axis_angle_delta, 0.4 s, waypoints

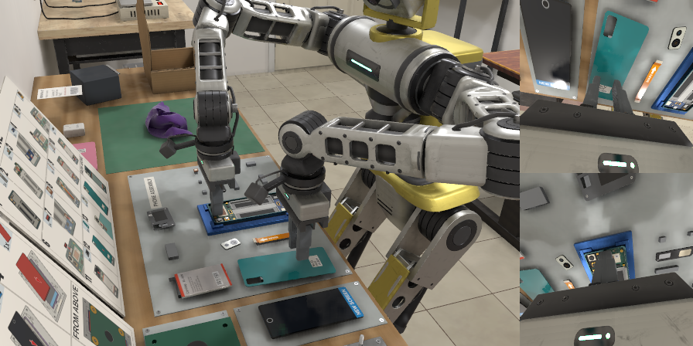R 436 34 26, 0 0 -100, -9 -100 0, 0. L 358 233 49, 0 0 -100, -9 -100 0, 23. Base. Camera 694 853 596, -34 -80 -50, -92 39 0

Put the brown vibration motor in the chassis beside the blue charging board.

right position: 0.0 -0.7 1.2; rotation: -0.26 0.89 0.37 0.2; gripper: 0.0
left position: 0.1 0.0 0.0; rotation: -0.88 0.18 0.45 0.1
base: 0.0 0.0 0.0
